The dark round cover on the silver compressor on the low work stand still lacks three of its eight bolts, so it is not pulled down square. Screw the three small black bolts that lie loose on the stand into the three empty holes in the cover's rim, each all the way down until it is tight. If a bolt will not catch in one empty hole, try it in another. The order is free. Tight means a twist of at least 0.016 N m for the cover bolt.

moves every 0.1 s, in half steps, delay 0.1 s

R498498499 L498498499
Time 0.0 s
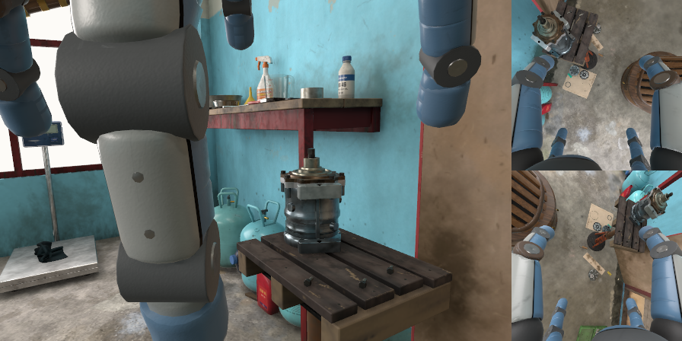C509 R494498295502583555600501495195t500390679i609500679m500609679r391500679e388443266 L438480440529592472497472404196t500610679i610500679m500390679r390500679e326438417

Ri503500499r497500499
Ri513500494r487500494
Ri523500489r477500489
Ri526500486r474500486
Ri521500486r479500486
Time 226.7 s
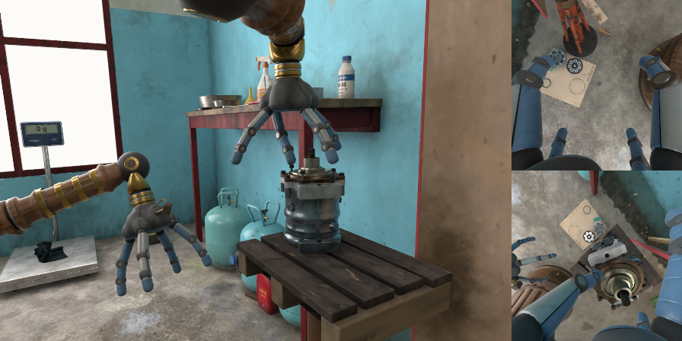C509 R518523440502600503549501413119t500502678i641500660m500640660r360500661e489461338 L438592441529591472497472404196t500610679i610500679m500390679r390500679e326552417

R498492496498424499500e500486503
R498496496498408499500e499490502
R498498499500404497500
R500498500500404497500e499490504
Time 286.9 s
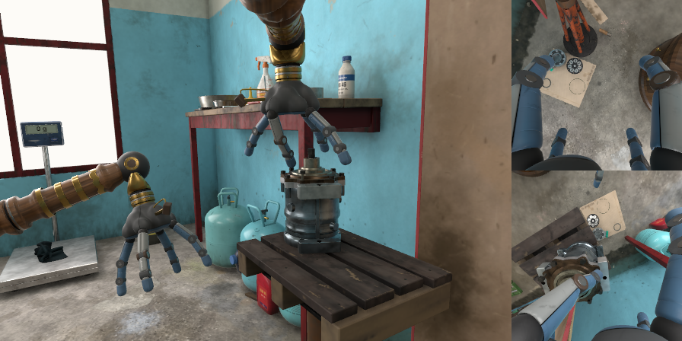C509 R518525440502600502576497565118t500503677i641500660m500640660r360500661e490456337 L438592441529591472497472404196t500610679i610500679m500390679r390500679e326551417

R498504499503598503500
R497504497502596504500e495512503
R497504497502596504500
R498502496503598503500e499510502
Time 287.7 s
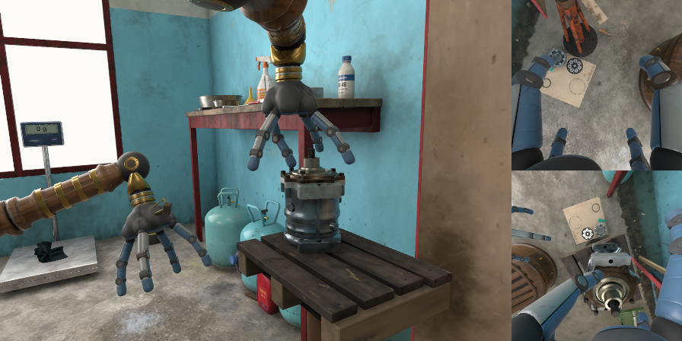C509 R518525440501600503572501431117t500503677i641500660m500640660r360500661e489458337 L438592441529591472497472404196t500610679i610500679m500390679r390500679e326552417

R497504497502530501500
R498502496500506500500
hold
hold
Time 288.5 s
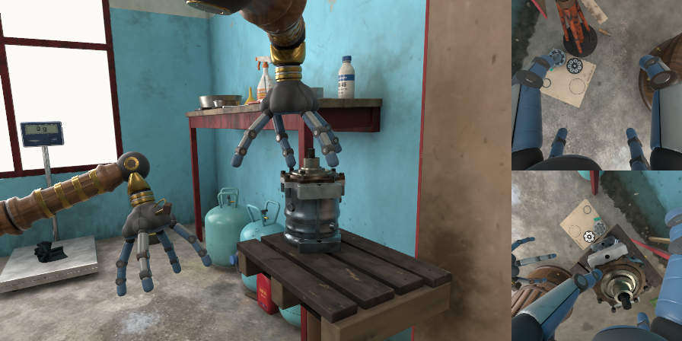C509 R518524440502600503549501413120t500501678i641500660m500640660r360500661e489459337 L438592441529591472497472404196t500610679i610500679m500390679r390500679e326551417

R500496497500410497500e500490503
R500498497498404499500
R500498497498404499500
R498498499500406497500e499490504
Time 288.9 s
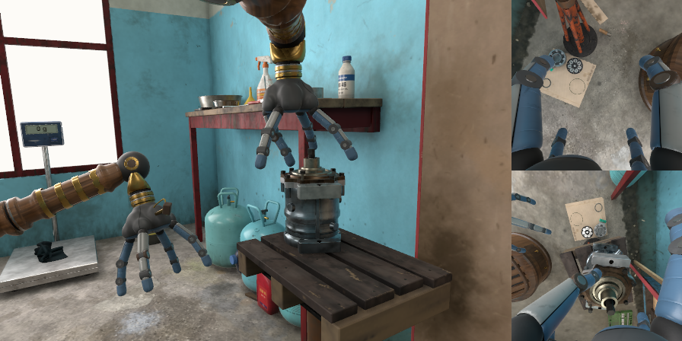C509 R518524440502600503590500457121t500500678i641500660m500640660r360500661e490457337 L438592441529591472497472404196t500610679i610500679m500390679r390500679e326552417

R498498499498406496500
R500496497498404496500
R498498499498404499500
R500498497498406499500e496496507
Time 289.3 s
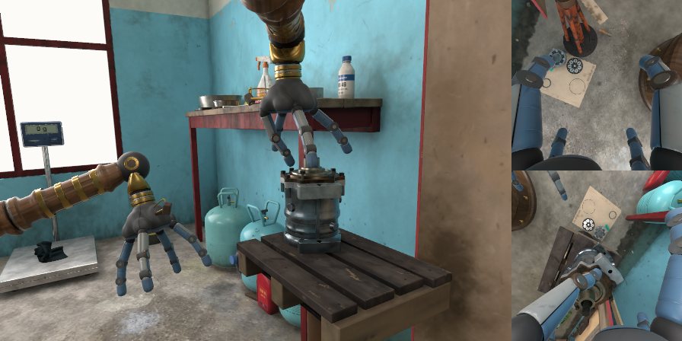C509 R517524440502600503596497528121t500500678i641500660m500640660r360500661e490456337 L438592441529591472497472404196t500610679i610500679m500390679r390500679e326552417

R497498497500406497500
R500496497498406496500e498490506
R500498497498406496500
R498498499500406497500
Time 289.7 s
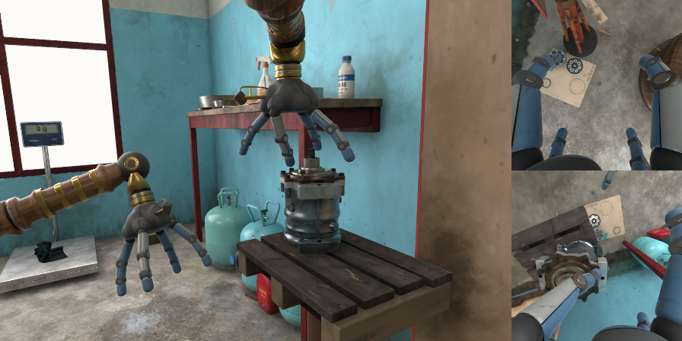C509 R517524440502600502552497585121t500500678i641500660m500640660r360500661e490454337 L438592441529591472497472404196t500610679i610500679m500390679r390500679e326552417

R500500497498404499500e496498505
R500498497497404497500
R500496497498406496500
R497498497498406496500e497498503
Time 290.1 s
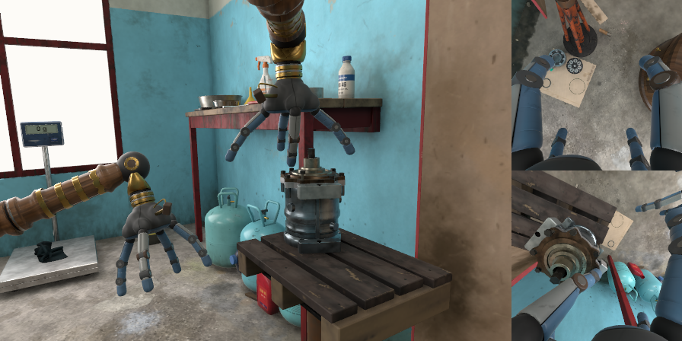C509 R518523440502600502482498598121t500500678i641500660m500640660r360500661e490453337 L438592441529591472497472404196t500610679i610500679m500390679r390500679e326552417

R500498497500406497500
R500498497498406499500e496496505
R500498497497406497500
R498498499498406496500
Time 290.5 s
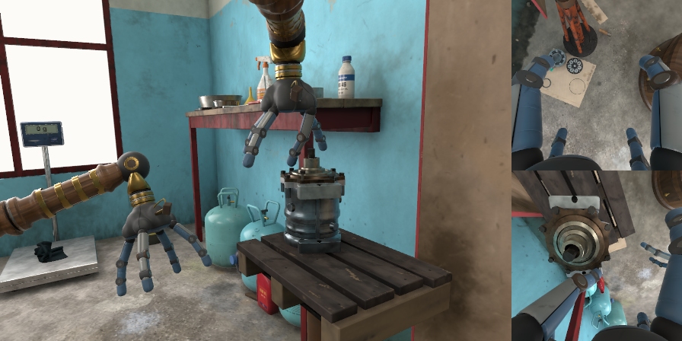C509 R517523440502600503427499568121t500500678i641500660m500640660r360500661e490453337 L438592441529591472497472404196t500610679i610500679m500390679r390500679e326552417

R498498499500406497500e498496506
R500498497500408497500
R500496497500410497500
R498500499500410497500e498502506
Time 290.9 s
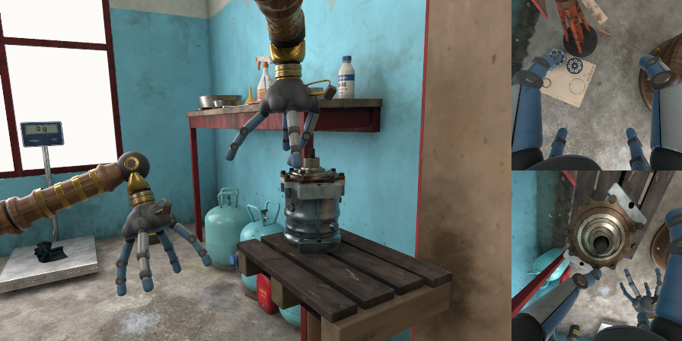C509 R518523440502600502400502493121t500500678i641500660m500640660r360500661e490451337 L438592441529591472497472404196t500610679i610500679m500390679r390500679e326551417

R498500499500418497500
R500506497500452497500
R500510497500494500500
R500508497502542501500e497504510
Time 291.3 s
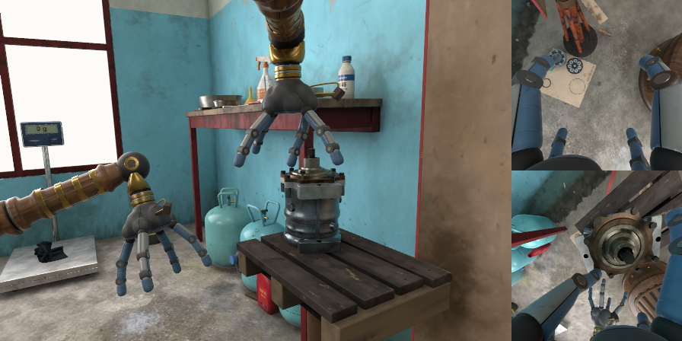C509 R517524440502600503419503441120t500500678i641500660m500640660r360500661e490452337 L438592441529591472497472404196t500610679i610500679m500390679r390500679e326551417

R498506496500578503500e495506506
R498506496500592503500
R498506496502594504500e497508503
R498506496503594503500
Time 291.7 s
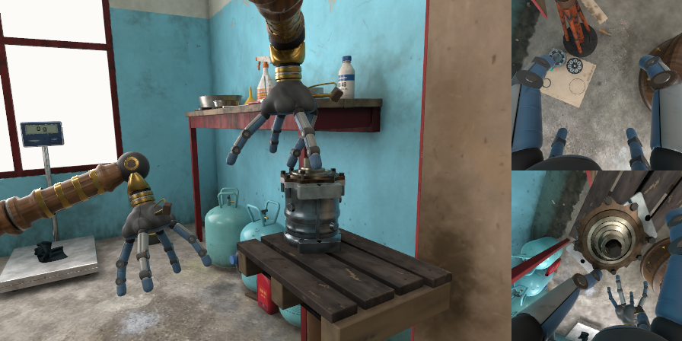C509 R518525440502600502401502484119t500502678i641500660m500640660r360500661e490452337 L438592441529591472497472404196t500610679i610500679m500390679r390500679e326551417

R498506496502596501500
R497506497500596503500e493508505
R497506497502596504500
R497504497502598504500
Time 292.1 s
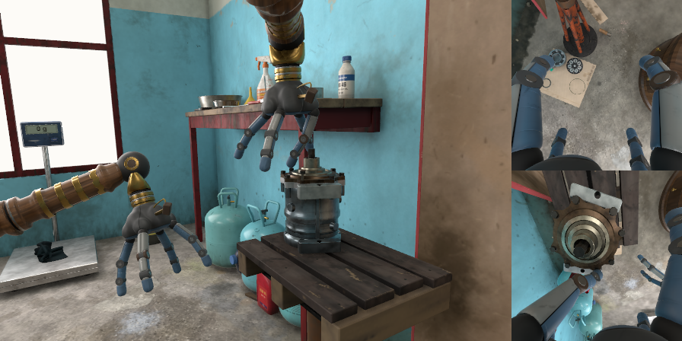C509 R518525440503600503415501553118t500503677i641500660m500640660r360500661e490453337 L438592440529591472497472404196t500610679i610500679m500390679r390500679e326552417

R497504497502598504500e495506509
R497504497502598504500
R497504497502596504500
R497506497502596504500e496508505
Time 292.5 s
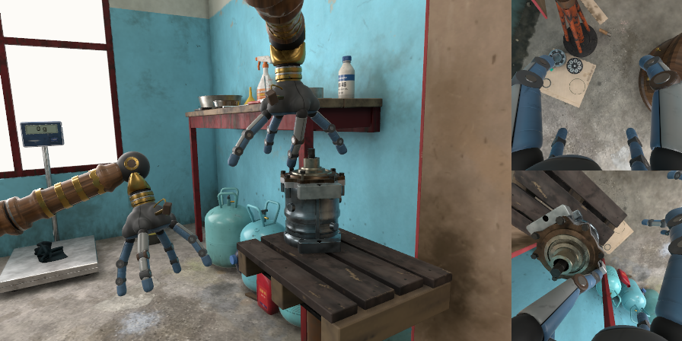C509 R518525440502600502464498593118t500502677i641500660m500640660r360500661e490454337 L438592441529591472497472404196t500610679i610500679m500390679r390500679e326551417

R497504497502598501500
R497504497502598501500
R497504497502596504500e495512506
R497504497502596504500
